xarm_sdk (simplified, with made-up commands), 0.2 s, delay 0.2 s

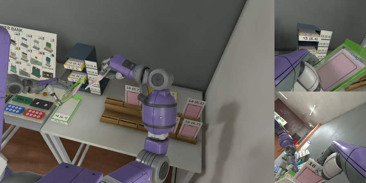R 499 -105 380, 24 68 -69, 10 69 72, 0, tips 15 38 124, 23 53 126, 6 53 125, -10 42 56. L 533 133 153, -1 -70 -72, -100 3 -3, 90, tips 15 8 124, 21 -97 126, 4 -97 126, -13 -97 122. Base. Camera -6 -326 857, 68 13 -72, 23 -97 5
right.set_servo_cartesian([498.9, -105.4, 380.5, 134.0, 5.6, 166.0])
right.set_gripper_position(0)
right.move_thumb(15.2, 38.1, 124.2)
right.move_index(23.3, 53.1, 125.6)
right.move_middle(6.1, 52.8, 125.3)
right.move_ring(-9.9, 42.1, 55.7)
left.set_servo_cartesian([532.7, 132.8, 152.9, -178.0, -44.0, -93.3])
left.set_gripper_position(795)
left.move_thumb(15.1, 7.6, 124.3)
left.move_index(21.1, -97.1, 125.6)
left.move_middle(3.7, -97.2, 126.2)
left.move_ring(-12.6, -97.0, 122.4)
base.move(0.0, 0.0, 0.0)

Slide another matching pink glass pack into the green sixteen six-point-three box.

right.set_servo_cartesian([498.1, -69.7, 357.7, 132.1, 7.4, 170.0])
right.move_thumb(16.2, 48.0, 120.2)
right.move_index(22.8, 47.8, 123.4)
right.move_middle(5.6, 47.3, 122.9)
right.move_ring(-9.9, 42.2, 55.6)
left.set_servo_cartesian([532.4, 132.9, 153.0, -178.0, -44.1, -93.3])
left.set_gripper_position(666)
left.move_thumb(14.5, -29.3, 126.3)
left.move_index(21.1, -78.4, 127.0)
left.move_middle(3.8, -84.6, 125.8)
left.move_ring(-12.0, -87.9, 123.3)
base.move(0.2, 0.0, 0.0)
